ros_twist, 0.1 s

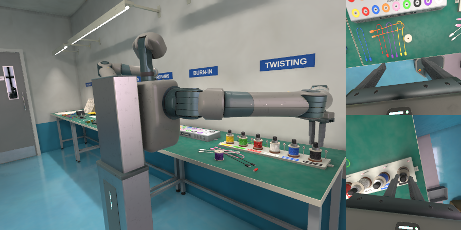R 705 -512 106, 0 0 -100, -41 -91 0, 34. L 430 447 283, 0 0 -100, 0 -100 0, 128. Base. Camera -482 -752 456, 66 73 -16, 73 -68 -6

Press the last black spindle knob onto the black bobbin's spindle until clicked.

right_twist: {linear: {x: -0.001, y: 0.005, z: 0.005}, angular: {x: 0.00, y: 0.00, z: 0.00}}
right_gripper: {position: 0.034}
left_twist: {linear: {x: 0.000, y: 0.000, z: 0.000}, angular: {x: 0.00, y: 0.00, z: 0.00}}
left_gripper: {position: 0.128}
cmd_vel: {linear: {x: 0.000, y: 0.000}, angular: {z: 0.00}}
